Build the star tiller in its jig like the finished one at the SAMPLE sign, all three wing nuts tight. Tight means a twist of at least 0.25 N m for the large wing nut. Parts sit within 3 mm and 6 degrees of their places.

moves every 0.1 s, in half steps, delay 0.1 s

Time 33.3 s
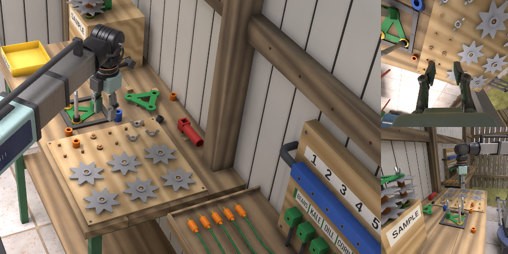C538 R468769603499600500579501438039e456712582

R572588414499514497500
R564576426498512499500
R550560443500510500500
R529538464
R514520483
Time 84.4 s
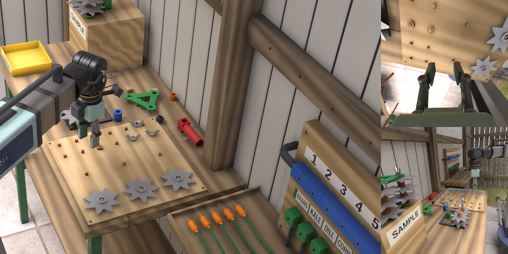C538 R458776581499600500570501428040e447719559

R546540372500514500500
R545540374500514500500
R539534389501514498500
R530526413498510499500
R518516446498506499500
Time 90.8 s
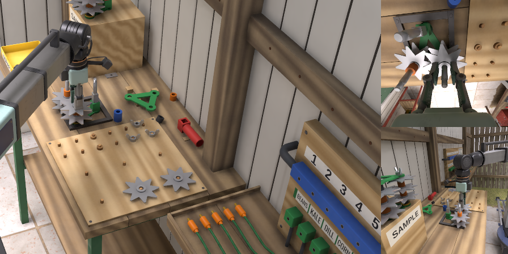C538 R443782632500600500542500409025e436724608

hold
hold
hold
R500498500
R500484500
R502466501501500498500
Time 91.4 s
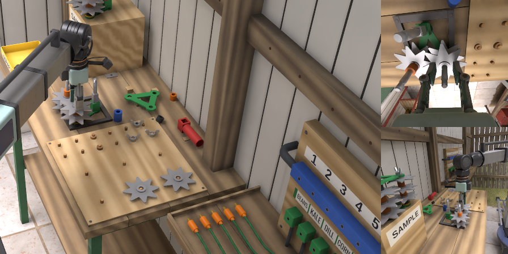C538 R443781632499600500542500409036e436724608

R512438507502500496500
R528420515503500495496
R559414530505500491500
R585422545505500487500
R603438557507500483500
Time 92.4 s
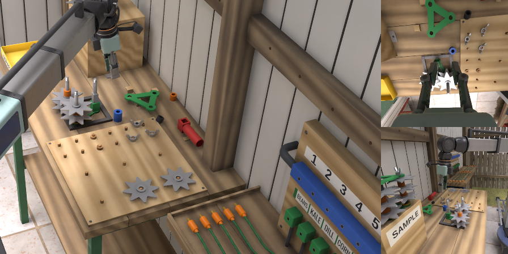C538 R470760647515599507542500409032e453706619

R612554562509500480500
R608566557508500482500
R604572555508500482500
R603576554508500482500
R602574556508500482500
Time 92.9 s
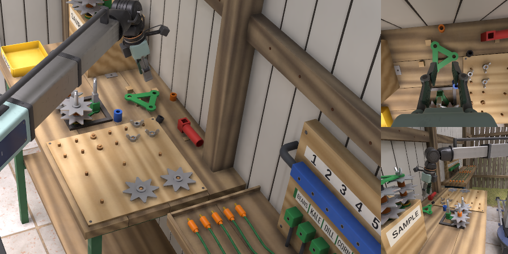C538 R494771660528595513542500409032e468717630

R595570552507500483500
R577556543507500488500
R555540528506500489500
R531520515
R512510507
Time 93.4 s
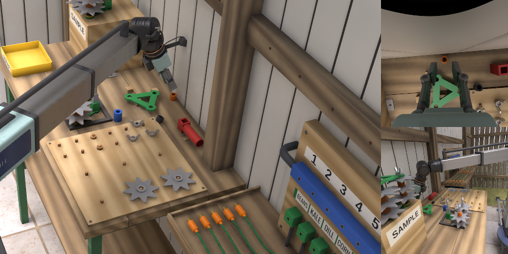C538 R512784670538591517541500409032e480731638

hold
hold
hold
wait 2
R500510500
R500522500
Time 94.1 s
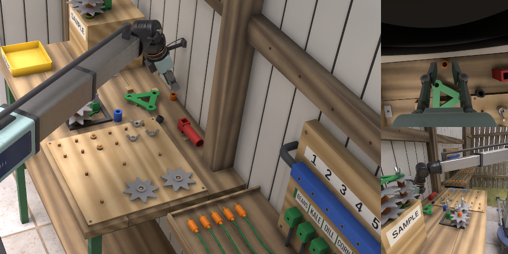C538 R513785671540590518542500409032e480732638

R500540500
R500550500
R500550500
R500542500
R500526500
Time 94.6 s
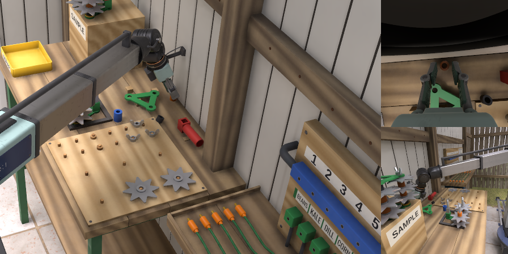C538 R514794671540590518541500409032e480739638

hold
hold
R498502499500500500477
hold
hold
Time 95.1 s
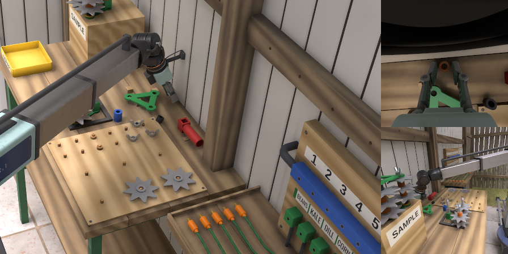C538 R513796671540590518542500409032e480742638

R500500500
hold
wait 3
R500484500
R498466499
R488442493
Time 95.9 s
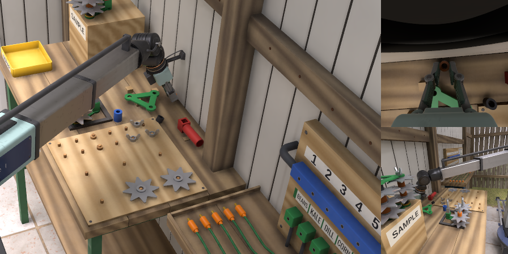C538 R513796671540590518542500409019e480742638

R472428485
R441430470
R416440454
R398448444
R391452440
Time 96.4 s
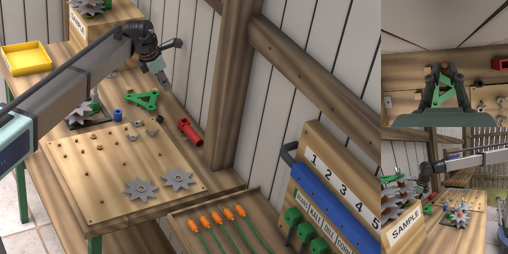C538 R505783667540590518542500409019e473730634

R389452441
R390452439
R388452438
R388454438
R387452440
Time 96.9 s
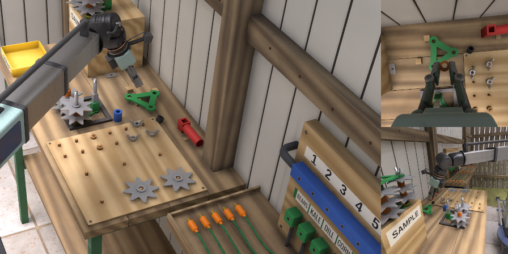C538 R482773654540590518542500409019e452721620

R387454440
R386462437
R385470439
R386482437
R390492442
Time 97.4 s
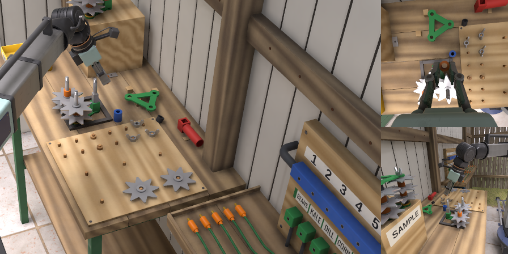C538 R458764641540590518542500409019e430714606

R410498452
R437498465
R467500482
R484500491
hold
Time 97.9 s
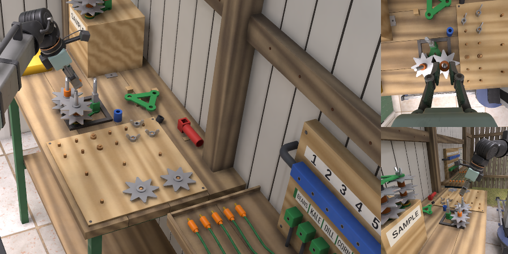C538 R441763631540590518542500409019e415713596

hold
hold
R502508501
R502518501
R502528501502500501500
R500532500
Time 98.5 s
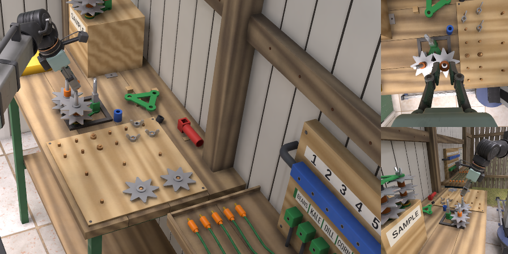C538 R441764631540590518542500409019e414713596

R500534500
R500536500
R500546500
R500552500
R500548500
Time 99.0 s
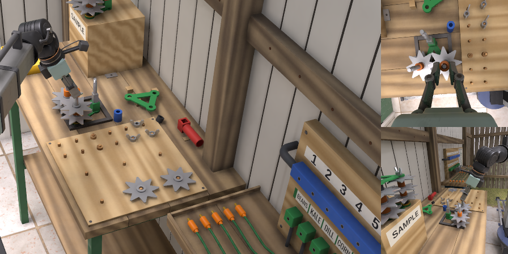C538 R441772631539590519542501409019e415720596

R500538500
R500522500
R500510500
hold
hold
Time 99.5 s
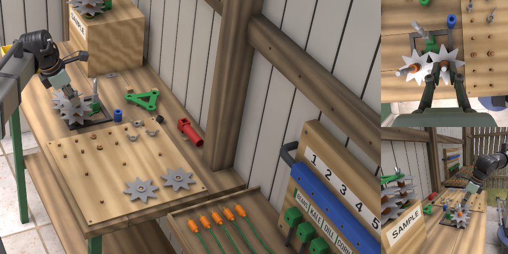C538 R441779631539590519542501409019e415726596

hold
R500500500500500500512
hold
hold
hold
R500492500
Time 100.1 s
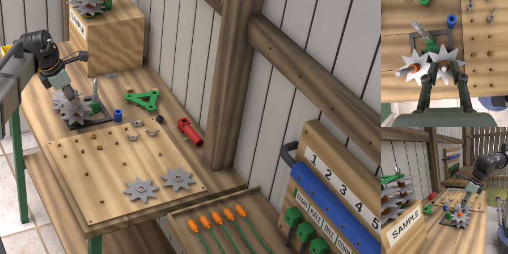C538 R441779631539590519542501409031e415726596

R500478500
R502452496499500502500
R507422492
R518414476498500504508
R535428453496500507500
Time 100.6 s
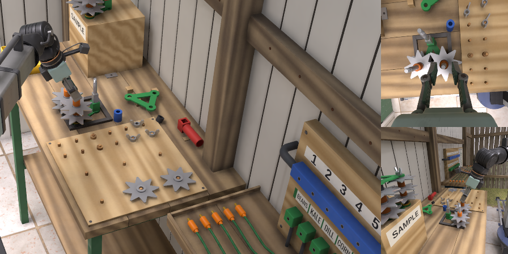C538 R441770630539590519541501409031e415720595

R554458427493500512500
R571484409492500514500
R578504399493500517500
R580520396493500517500
R580530396493500517500
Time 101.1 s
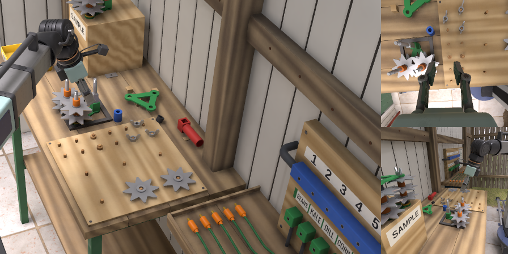C538 R454764614530594515542501409039e428711584

R578540397491500516500
R577542398491500516500
R577546398490500518500
R578546397490500518500
R579546398491500516500
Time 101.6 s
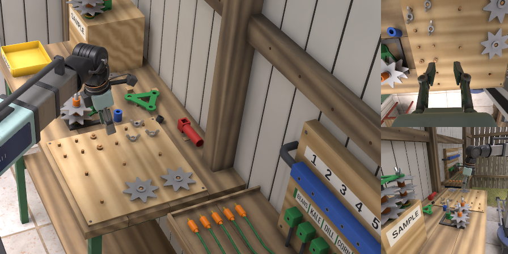C538 R471772593518598509542501409039e447716567

R577544398491500516500
R577544398491500516500
R577544398491500516500
R575544402491500516500
R565538415492500514500
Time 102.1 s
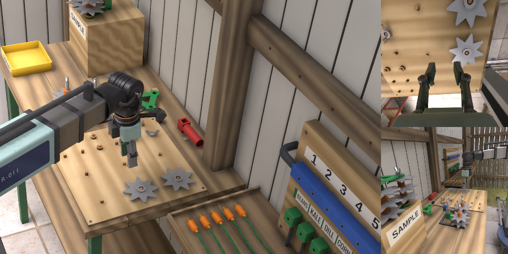C538 R487782571506600503542500409039e466723551

R549528436494502511500
R532518458
hold
hold
R501500498
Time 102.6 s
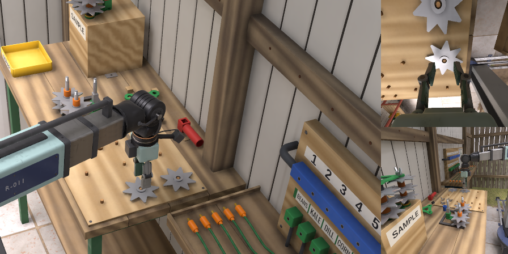C538 R496786560500600500541500409039e478727542

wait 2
R500506500
R499516502
R499530502
R497538501
R497536501
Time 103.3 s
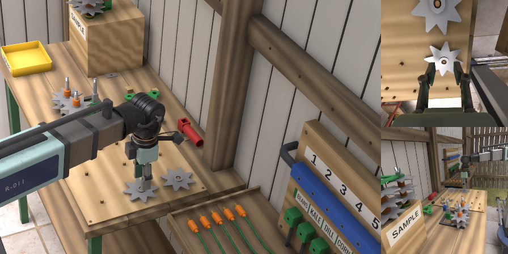C538 R496789560500600500541500409039e478729542

R497528501
R500516500
hold
R500504500
hold
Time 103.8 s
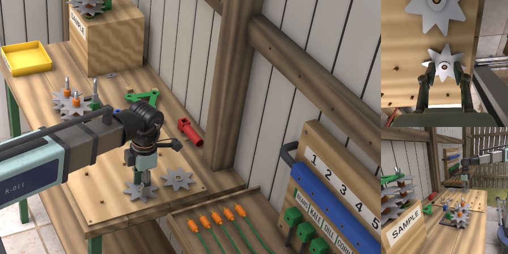C538 R495794560500600500541500409039e478734542

R500500500499500502472
hold
hold
hold
hold
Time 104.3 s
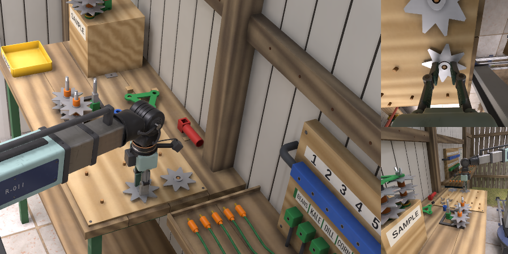C538 R495794560500600500541500409025e478734543

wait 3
R500486500
R499468502
R491444511500498500500
R480432528
R462436557500496500500
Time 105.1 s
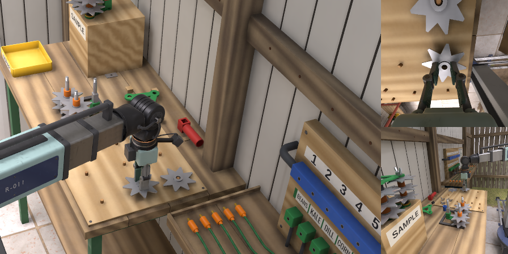C538 R495788561500600500541500409025e478730543

R444448581500494500500
R432458597500492500500
R428462606500492500500
R427464608502492501500
R426464610502492501500
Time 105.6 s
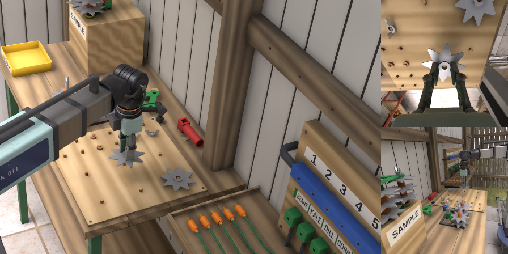C538 R482778579500600499546499411025e469721557

R424464609502492501500
R424464609500492500500
R424466609500492500500
R424464609500492500500
R425464607502492501500
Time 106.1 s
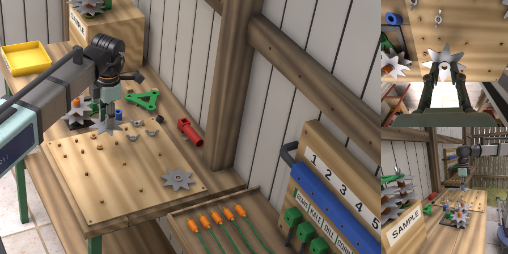C538 R466771602500600499551499414025e456715578

R425464607502492501500
R424466609502492501500
R423470611500492500500
R423478611499492502500
R423486611499492502500
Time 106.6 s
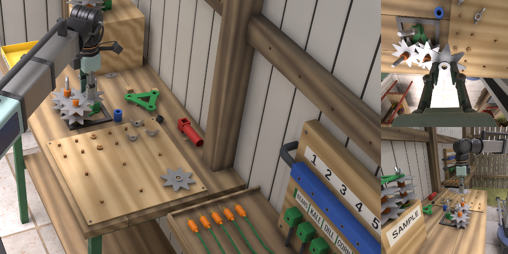C538 R450764625500600500556499417025e443709599

R426492610502492501500
R429496604502492501500
R442498584
R457500561500494500500
R475500532
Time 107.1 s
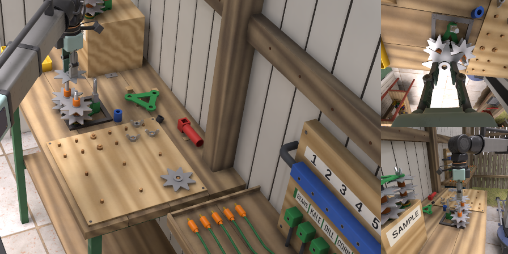C538 R436762646500600500560500420025e431707620

hold
hold
hold
R500508500
R502516501
R502526501
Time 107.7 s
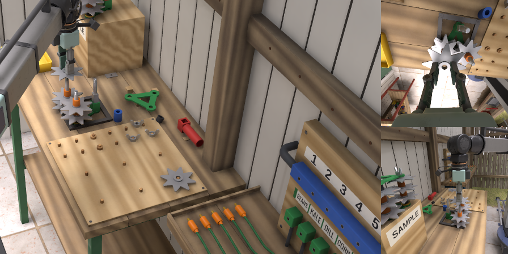C538 R433763649500600500561500421025e428707624

R500530500
R500532500
R500534500
R500542500502502501500
R500548500
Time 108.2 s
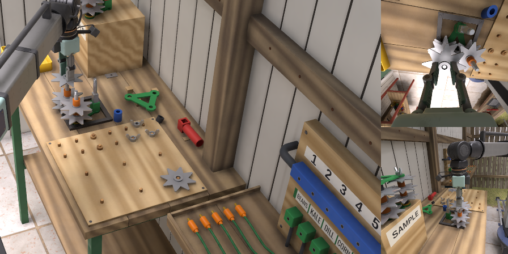C538 R433769649500600500561500421025e428713624

R500544500
R500534500500500500500
hold
hold
hold
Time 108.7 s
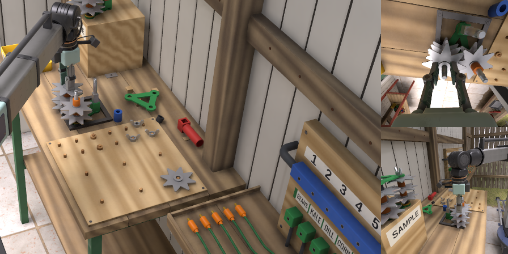C538 R433777649500600500561500420025e429720624

R500500500
hold
hold
R500500500500500500511
hold
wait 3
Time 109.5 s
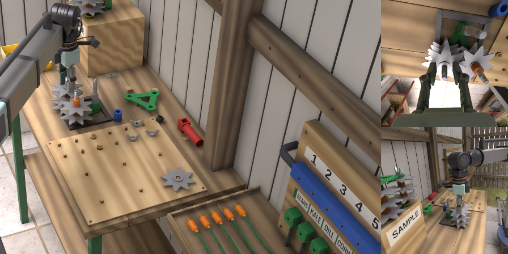C538 R433778649500600500561500420036e429720624

hold
R500490500
R500476500
R508454498
R523434496500502500500
R551430494501504498500
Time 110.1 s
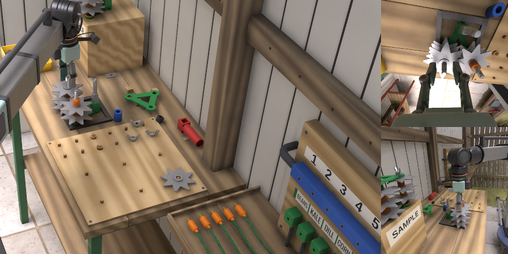C538 R434773648500600500561500420036e429717624

R585438490501506498500
R615458486502508496500
R632474484502510496500
R638490482502510496500
R639508481502510496500
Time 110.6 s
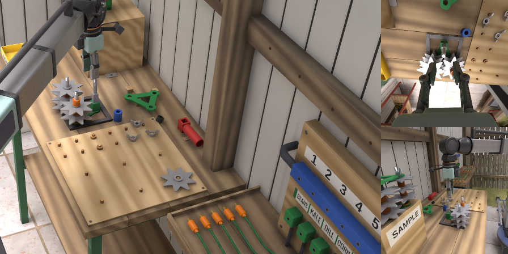C538 R454762646501600501556500417036e444707622

R636528481500510496500
R630548483500510496500
R625562485500508496500
R621570484503508495500
R618574485503508495500
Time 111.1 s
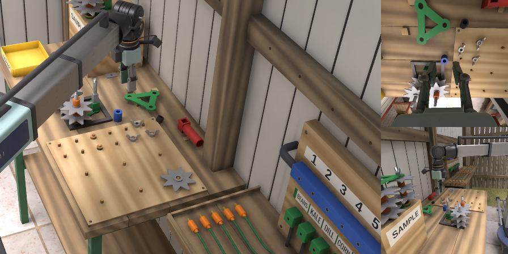C538 R482770643504600502551499414036e467713619

R615574486502508496500
R601566487502508496500
R578550491
R550532493
R525516496499502497500
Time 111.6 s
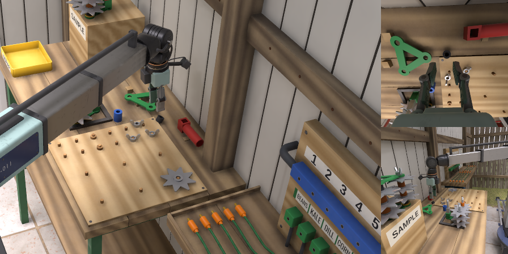C538 R503784640506600503546500411036e486725617

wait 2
R500498500500500500500
hold
R500500500
R498510499
R497522501
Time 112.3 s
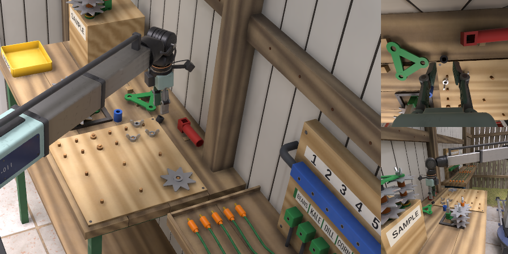C538 R505785640507600503545499411036e489727617

R497538501
R497548501
R498548499
R498538499
R500522500
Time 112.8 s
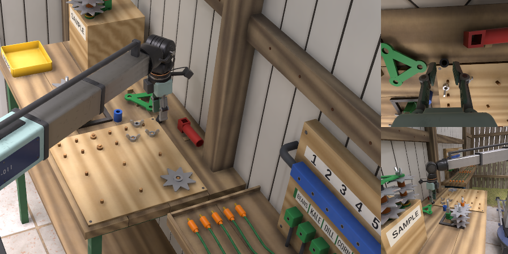C538 R505792640507600503545499411036e488734617

hold
hold
hold
R500500500500500500473
hold
hold
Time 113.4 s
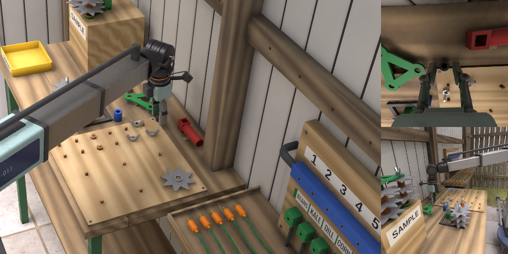C538 R505795640507600503545499411036e488736617

hold
hold
hold
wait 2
R500484500
R497464501
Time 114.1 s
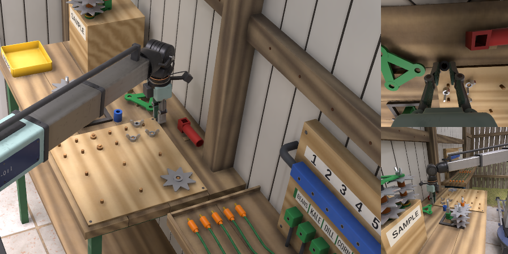C538 R505795640507600503545499411020e488736617

R483438502502500496500
R463420505503500495500
R433416506506500489500
R406420510509500484500
R386426512511500481500
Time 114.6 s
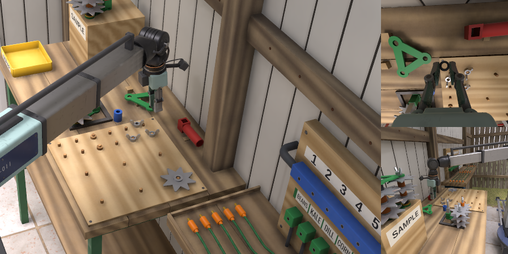C538 R500783640510599504545499411020e482726616

R379430513510500478500
R379432513509500480500
R376438514511500481500
R373450515512500479500
R369464514513500477500
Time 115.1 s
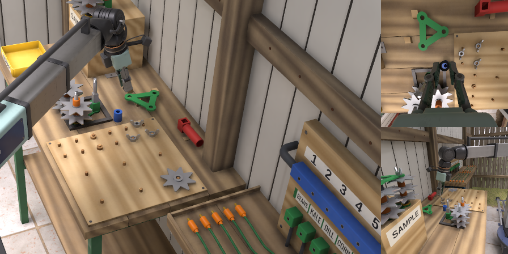C538 R475768643524596511545499411020e453714613

R364480514513500477500
R363490516513500477500
R363496516512500479500
R370498515512500479500
R396500511509500484500
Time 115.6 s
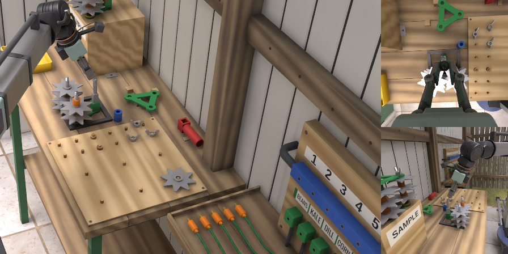C538 R447763646540590520545500411020e420713610

R425500507507498488500
R460500506
hold
R495500502
hold
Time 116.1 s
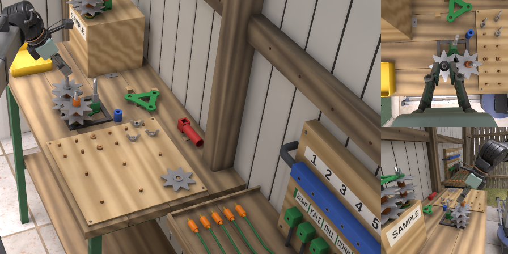C538 R432763648547585524546500411020e404715609

hold
hold
R500508500
R500518500
R500530500
R500536500501500498500
